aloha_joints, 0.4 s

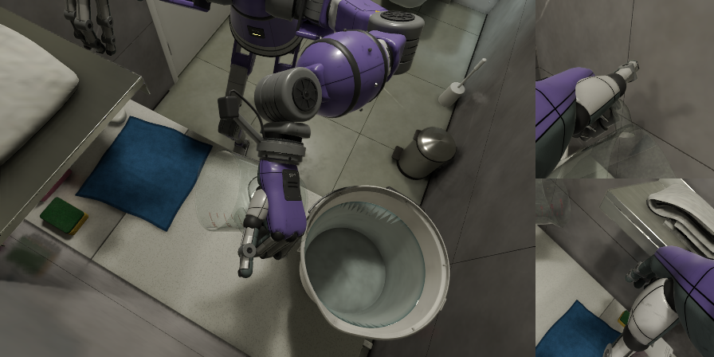R joints 164 29 -75 82 -87 109 -126, 474 -100 479, 0 0 -100, 100 0 0, 96, tips 15 -12 123, 21 106 124, 4 106 125, -13 107 122. L joints 150 31 -100 69 63 -60 100, 754 172 394, 60 -35 -72, -69 -68 -24, 0, tips 65 -95 79, 23 -47 60, 5 -48 60, -12 -47 66. Torso joints 373. Camera 819 202 834, -38 -5 -92, -25 97 5
[2.615, 0.541, -1.746, 1.197, 1.093, -1.045, 1.750, 0.00, 0.065, -0.095, 0.079, 0.023, -0.047, 0.060, 0.005, -0.048, 0.060, -0.012, -0.047, 0.066, 2.858, 0.502, -1.304, 1.424, -1.520, 1.900, -2.197, 1.00, 0.015, -0.012, 0.123, 0.021, 0.106, 0.124, 0.004, 0.106, 0.125, -0.013, 0.107, 0.122, 0.373]

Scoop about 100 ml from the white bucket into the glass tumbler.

[2.640, 0.557, -1.741, 0.944, 1.270, -1.093, 1.237, 0.00, 0.064, -0.096, 0.079, 0.023, -0.049, 0.058, 0.005, -0.049, 0.057, -0.012, -0.047, 0.062, 2.855, 0.504, -1.305, 1.430, -1.520, 1.898, -2.194, 1.00, 0.015, -0.012, 0.123, 0.021, 0.106, 0.124, 0.004, 0.106, 0.125, -0.013, 0.107, 0.122, 0.375]
